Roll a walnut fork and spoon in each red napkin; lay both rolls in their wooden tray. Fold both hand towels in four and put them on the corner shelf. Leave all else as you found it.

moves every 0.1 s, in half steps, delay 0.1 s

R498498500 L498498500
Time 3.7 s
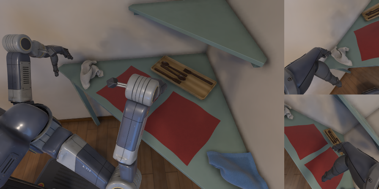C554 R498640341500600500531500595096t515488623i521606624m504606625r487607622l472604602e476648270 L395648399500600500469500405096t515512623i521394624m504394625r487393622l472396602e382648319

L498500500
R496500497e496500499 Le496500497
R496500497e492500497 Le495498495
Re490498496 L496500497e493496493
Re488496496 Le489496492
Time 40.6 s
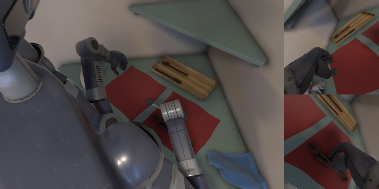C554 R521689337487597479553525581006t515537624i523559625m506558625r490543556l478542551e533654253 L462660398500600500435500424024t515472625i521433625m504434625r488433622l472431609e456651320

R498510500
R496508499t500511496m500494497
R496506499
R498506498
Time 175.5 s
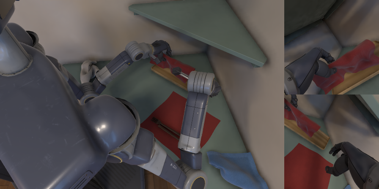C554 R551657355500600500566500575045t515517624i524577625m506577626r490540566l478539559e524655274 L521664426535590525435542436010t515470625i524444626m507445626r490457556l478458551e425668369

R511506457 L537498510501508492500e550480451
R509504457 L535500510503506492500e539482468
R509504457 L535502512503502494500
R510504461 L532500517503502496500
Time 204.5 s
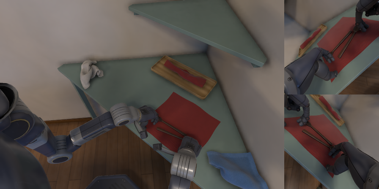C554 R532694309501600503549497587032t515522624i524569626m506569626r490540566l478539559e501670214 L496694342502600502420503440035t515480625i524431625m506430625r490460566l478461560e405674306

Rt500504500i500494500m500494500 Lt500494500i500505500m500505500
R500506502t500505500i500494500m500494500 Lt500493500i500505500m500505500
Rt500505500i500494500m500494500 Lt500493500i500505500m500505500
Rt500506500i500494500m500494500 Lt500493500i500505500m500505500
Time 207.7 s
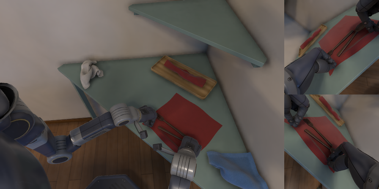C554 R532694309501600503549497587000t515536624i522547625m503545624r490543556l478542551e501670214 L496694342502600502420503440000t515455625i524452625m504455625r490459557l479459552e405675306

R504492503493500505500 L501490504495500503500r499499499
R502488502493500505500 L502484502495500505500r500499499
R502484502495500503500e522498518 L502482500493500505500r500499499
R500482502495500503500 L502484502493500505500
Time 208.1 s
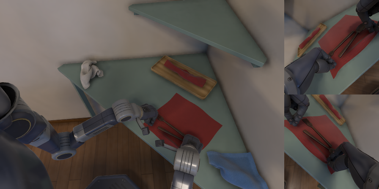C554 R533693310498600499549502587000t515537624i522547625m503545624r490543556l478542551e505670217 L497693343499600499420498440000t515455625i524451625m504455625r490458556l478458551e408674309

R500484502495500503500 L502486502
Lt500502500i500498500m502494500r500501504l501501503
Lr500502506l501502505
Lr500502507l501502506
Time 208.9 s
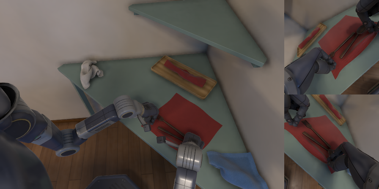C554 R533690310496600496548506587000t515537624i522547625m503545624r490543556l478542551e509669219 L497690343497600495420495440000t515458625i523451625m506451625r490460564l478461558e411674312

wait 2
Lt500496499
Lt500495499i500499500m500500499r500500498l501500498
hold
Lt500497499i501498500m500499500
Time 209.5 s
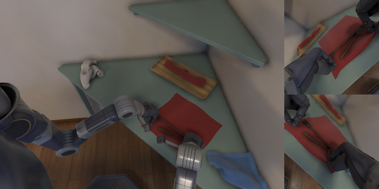C554 R533690310496600496548506587000t515537624i522547625m503545624r490543556l478542551e509669219 L497690343497600495420495440000t514458624i524452625m506451625r490460564l479461558e411674312

Lm500500501
hold
Lt500497499i501497500
hold
Lt499497499r500500501l500500501
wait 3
Lt500498499
hold
hold
Lt500496499
Lr500500499
Ll500500499
Lt499497499
hold
Lr500500501l501500500
Lt500500499i502494501m500497500
L500500502502500498500t499509500i502487502m500489501r500500502l500500502
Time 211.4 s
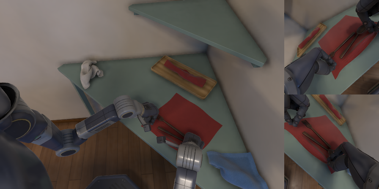C554 R533690310496600496548506587000t515537624i522547625m503545624r490543556l478542551e509669219 L497690343497600496420495440000t514459624i524452625m506450625r490460563l479461557e411674312

L501500504505500497500t499519500i502478502m500481501r500500502
L500502502505500497500t500521500i502477501m500480500r500500502
L500502502505498497500i500484499l500500501
L500500502505498495500t501507500i499491498
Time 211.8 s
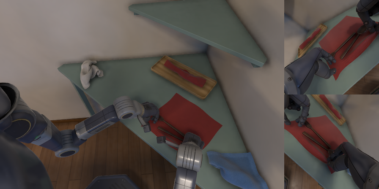C554 R533690310496600496548506587000t515537624i522547625m503545624r490543556l478542551e509669219 L498690343498600497420497440017t513470624i526438628m506437626r490460565l478461559e410674312

L500500500t501502500i498497499
L500502500502500498500
L500502502t500499500
L500502500t501499501i499501500m501500500
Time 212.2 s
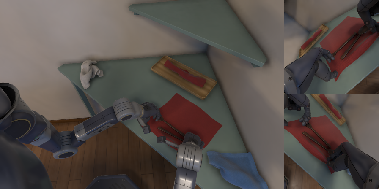C554 R533690310496600496548506587000t515537624i522547625m503545624r490543556l478542551e509669219 L498691344501600500420501440039t514481624i524426626m506427625r490460566l478461559e409674310

L500502500
L498502500
L498502500t500499500
L498504500
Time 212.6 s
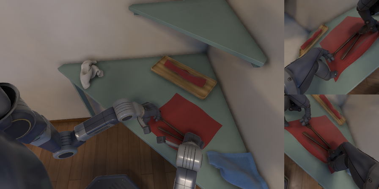C554 R533690310496600496548506587000t515537624i522547625m503545624r490543556l478542551e509669219 L499691344501600500420501440038t515480625i523427626m507427625r490460566l478461559e409674310

L498506500
L498506500
L498506500
L498506500
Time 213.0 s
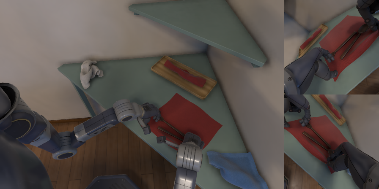C554 R533690310496600496548506587000t515537624i522547625m503545624r490543556l478542551e509669219 L498693344501600500420501440037t515479625i523427626m507427625r490460566l478461559e408674310

L498504500
hold
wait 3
L500498498
hold
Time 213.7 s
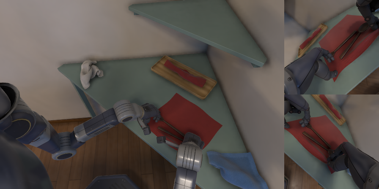C554 R533690310496600496548506587000t515537624i522547625m503545624r490543556l478542551e509669219 L498694344501600500420501440037t515479625i523427626m507427625r490460566l478461559e408674309

hold
hold
L498502500
L498504500
L498506500
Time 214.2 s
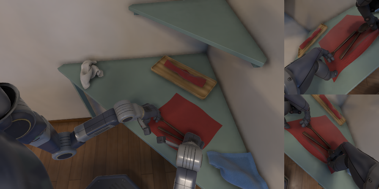C554 R533690310496600496548506587000t515537624i522547625m503545624r490543556l478542551e509669219 L499694344501600500420501440037t515479625i523427626m507427625r490460566l478461559e408674309

L498510498
hold
L498510500
hold
hold
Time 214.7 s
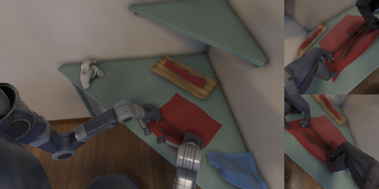C554 R533690310496600496548505587000t515537624i522547625m503545624r490543556l478542551e509669219 L499694344501600500420501440037t515479624i523427626m507427625r490460566l478461559e408674309

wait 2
L498508500t501500500
hold
Li501500499
hold
Lt500495500i500506500m500505500
L496506497i500504500
Li500504500m500505500
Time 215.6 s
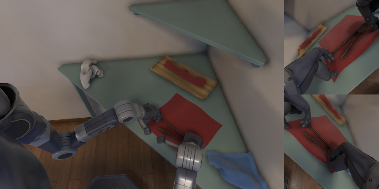C554 R533690310496600496548506587000t515537624i522547625m503545624r490543556l478542551e509669219 L499694344501600500420501440037t515480624i524428625m507428625r490460566l478461559e408674310

L498508500t500495500i500505500m500505500
Lt500495500m500505500
Li500504500m500505500
Lt501494500i500505500m500506500
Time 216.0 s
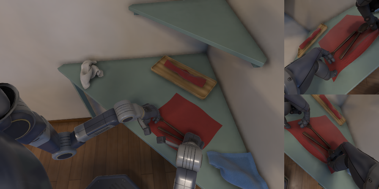C554 R533690310496600496548505587000t515537624i522547625m503545624r490543556l478542551e509669219 L499694344501600500420501440027t514477625i524435625m507435626r490460566l478461559e408674310

L498506500t501494500i500505500m500506500
Lt501494500i500505500m500506500
Lt500493500i500505500m500506500
Lt500493500i500505500m500506500
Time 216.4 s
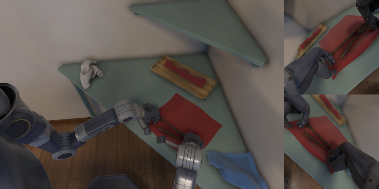C554 R533690310496600496548506587000t515537624i522547625m503545624r490543556l478542551e509669219 L499694344500600500420500440018t515473625i524440625m507441626r490460566l478461559e408674310

Lt500493500i500505500m500506500
Lt501493500i500506500m500506500
Lt501492500i500506500m500506500
Lt501492499i500506499
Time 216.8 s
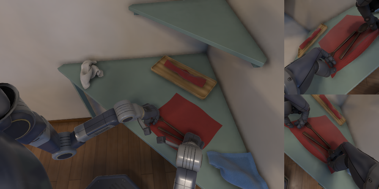C554 R533690310496600496548505587000t515537624i522547625m503545624r490543556l478542551e509669219 L499694344501600500420501440005t514467625i524446626m507449626r490460566l478461559e408674310

Lt500491499i499506498
Lt501491497m499504498
Lt502484495i498506498m499507496r500500498l501500498
Lt503478491i497509497m498510494r500500497
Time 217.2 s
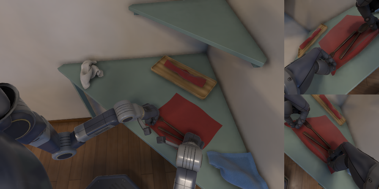C554 R533690310496600496548506587000t515537624i522547625m503545624r490543556l478542551e509669219 L499694344501600500420501440000t515461625i524452625m507453626r490460566l478461559e408674309

L498506500t503478491i496510496m498510494l501500497
Lr500500497
Lr500500497l501500498
Ll500500498
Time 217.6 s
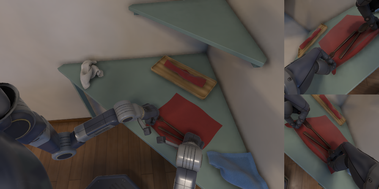C554 R533690310496600496548506587000t515537624i522547625m503545624r490543556l478542551e509669219 L499694344501600501420501440000t516458624i523452625m507454625r490460562l479461556e408674309

Lr500500497l500500498
Ll500500498
Lr500499497l500499498
Ll500499498
hold
Lr499499499l500499499
R500498500498500502500 L498504500498500502500r499499499l500499499
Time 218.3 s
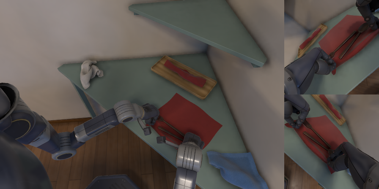C554 R533690310496600496548506587000t515537624i522547625m503545624r490543556l478542551e509669219 L499694344501600501420501440000t516458624i523452625m507454625r491459558l479460552e408674309

R503496505495500505500 L500498502493502505500
R507496507493500507500 L501490504491502509500r500499499l500499499
R509494507493500505500 L503486505491500509500
R507494509493500505500 L503486505491500509500r500498499
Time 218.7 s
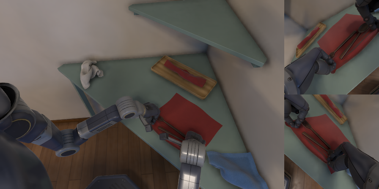C554 R535689311492599492548511587000t515537624i522547625m503545624r490543556l478542551e514667221 L499693345496600496420494440000t516458624i523452625m507454625r490458556l478458551e411674312

R507494509493500507500 L503486507491500509500
R507494509491502507500 L505488507490500511500
R509496509489502508500 L509490507488500510500
R510498512488500510500 L509492509486500512500
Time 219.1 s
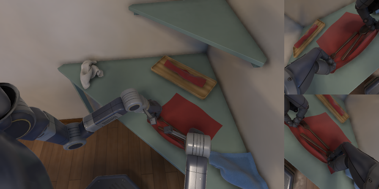C554 R536688313487598485548519586000t515537624i522548625m503545624r490543556l478542551e522664225 L500691346489599488421484441000t516458624i523452625m507454625r490457556l478458551e417672318

R510496514490500511500 L508492513486500512500
R510496514488500510500 L510492514486500512500
R510496514488500510500 L510494514486500512500
R512496514488500510500 L512494516488500510500
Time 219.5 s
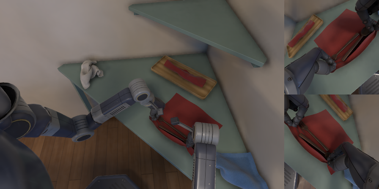C554 R538688316479595476546531583000t515537624i522548625m503544624r490543556l478542551e529659232 L502689348480595477423470444000t516458624i523452625m507454625r490457556l478458551e425668325

R512498514488500510500 L514496516488500510500
R510498512493500507500 L510496512489500508500
R503498507497500504500t502520492i498489495
hold
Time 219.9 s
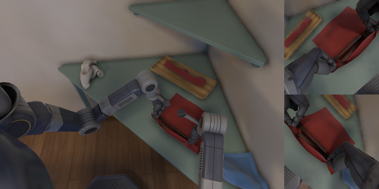C554 R541687318473592470544539581000t515538624i522548625m503544624r490543556l478542551e534654238 L505688351474592470425461447000t516458624i523452625m507454625r490457556l478458551e431663331

hold
R498498498i497490496
hold
hold
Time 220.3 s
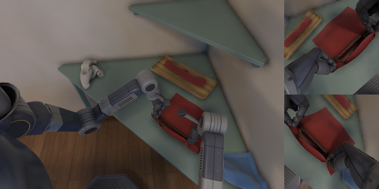C554 R541687318473591470544540581000t515538624i524547625m503544624r490543556l478542551e534654239 L505688351474591469425460447000t516458624i523452625m507454625r490457556l478458551e431663331

hold
hold
R505500507495500503500 L503498507495500505500
R510500514491498507500 L510498514491500509500
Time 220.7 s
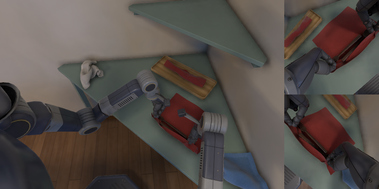C554 R541687318472591470543540581000t515538624i524547625m503544624r490543556l478542551e534654239 L505688351473591469425460447000t516458624i523452625m507454625r490457556l478458551e431663331

R514500516489498508500 L514498516490500511500
R514500514488500510500 L512500516490500511500
R512500514488500510500 L512500514488500510500
R510500514489500508500 L510498512489500508500
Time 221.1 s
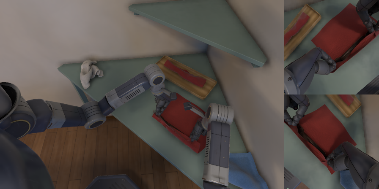C554 R544688322466586461539550577000t515539623i524547625m503545624r490543556l478542551e538649245 L508688355466586462429449451000t516458624i523452625m507454625r490457556l478458551e437658335

R510500514489500506500 L510500514491500509500
R510502514491500507500 L510502514491500509500
R512506514493500509500 L510504514491500507500
R510508512493500509500 L510506514493498507500
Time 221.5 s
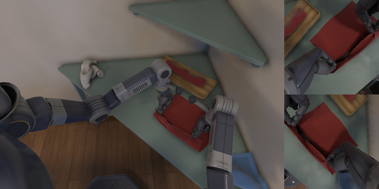C554 R546688324462581455537558573000t515539623i524547625m503545624r490543556l478542551e540644253 L510688357460580456433442455000t516458624i523452625m507454625r490457556l478458551e443652339

R510508512491500507500 L510508512493500507500
R508508511491500505500 L509508509493500507500
R505504507495500503500 L505506507495500503500
hold
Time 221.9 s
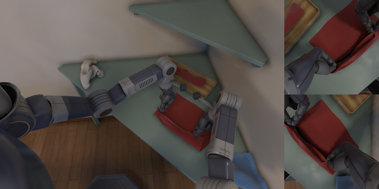C554 R549690327457575449532565569000t515539623i524547625m503545624r490543556l478542551e540640260 L513690360456575450437435459000t516458624i523452625m507454625r490457556l478458551e448646341

L496498499500500500500
hold
hold
R498500500
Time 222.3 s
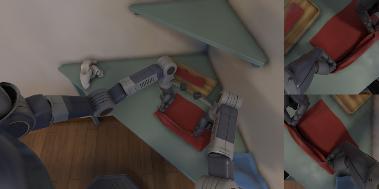C554 R549690327456575450532565569000t515539623i524547625m503545624r490543556l478542551e540639261 L512690360456574450437434459000t516458624i523452625m507454625r490457556l478458551e449645341

hold
R500500502 L500500500
R503500505502500498500 L504500503503500496500
R505500507505500497500 L505498505
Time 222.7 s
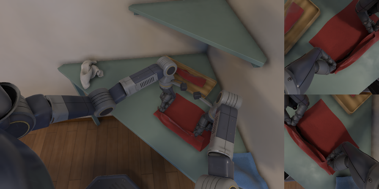C554 R549690328457575450532565569000t515539623i524547625m503545624r490543556l478542551e540639261 L513690360456574450436435459000t516458624i523452625m507454625r490457556l478458551e449645342

R505500507505502497500 L503498507503500496500
R503500507t502516494i497493497m502495497r500500501l500499501 L501498504505500497500t501482493i498508497m498506496r500501501l501501501
R501500504502500498500t501505498i499503500m502504499r501497503l500500503 L500500502t500495497i501497500m499496499r500502504l500500503
R500498502503500496500t500494500i500513501m502515501r501496506l501498507 L500498502502498498500t500508500i501487501m500486501r500502508l501502507
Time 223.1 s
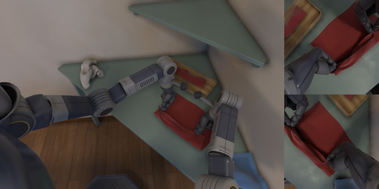C554 R551691330457577452534563570000t516539623i525547625m505545624r490543556l478542551e540639262 L514690362458577452435437457000t515458624i523452625m506455625r490457556l478458551e449645342

R500498500503500496500t499490501i500515501m501516500r500498509l501498507 L500498502503500496500t500513500i501485500m501486501r500502508l501502507
R500496500t498487502i500517501m501518502 L500498502503500496500i501487500m500487501
R500496500502500498500t499496501i499506500m501506501l501499503 L500498502502500498500t499505500i500494499m500494500r500501503l500501503
R500496502507500495500t500494500i499506499m500507500 L502496502505500497500t500504500i500495500m500493500
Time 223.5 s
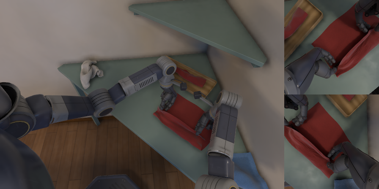C554 R551691330459578453535561571016t515531624i525562626m506562625r490540564l478539558e540639261 L515690362459578453434439456014t515468624i524439625m507441625r490460564l479460558e449645342

R502496502509500491500t500491500i499507499m500508500r500500501 L502494502509500491500t500510500i500490500m500488500r500500501
R504492503512500490500m500509500e507502481 L504494503512500490500i500490500
R506490503512500490500t500494500e507502483 L508492503512500490500
R509490506512500490500 L511490506512500488500
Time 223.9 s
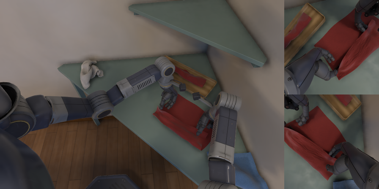C554 R552689331464584459539553575036t515522624i523572625m506572625r490540566l479539560e540640258 L516689364464584459431446452035t515478624i524428625m506428625r490460566l479461560e447648341

R513488506512500490500 L513488508512500488500
R513486506512500488500 L515486510512500490500
R515486508514500488500 L517484511514500490500
R517484509514500490500 L519484509514500488500
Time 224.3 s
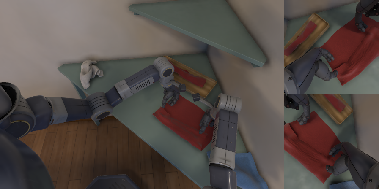C554 R556687333472590467543543580038t515521624i523573625m506574625r490540566l479539560e541642254 L520687366471590467427457447038t515480624i524427625m506427625r490460566l479461560e445649340

R519482509512500490500 L521484509512500488500
R513486506509500491500 L515488508509500491500
hold
hold
